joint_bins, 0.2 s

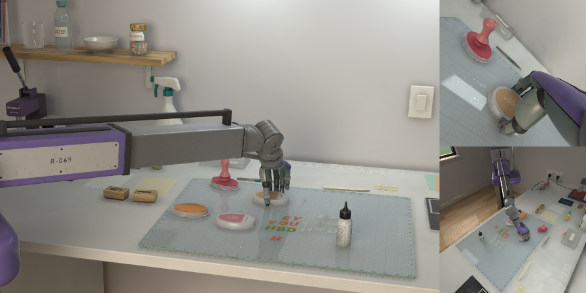R joints -4 85 289 26 -57 -51, 890 130 21, 3 -3 -100, 71 71 0, 65, tips 15 7 122, 21 85 123, 4 89 123, -12 84 119, -28 84 106. Torso joints 654. Camera -149 -1307 709, 50 82 -30, 86 -52 1

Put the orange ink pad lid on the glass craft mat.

128 131 127 127 126 129 132 128 130 127 127 126 127 128 125 128 128 125 128 128 126 129 128
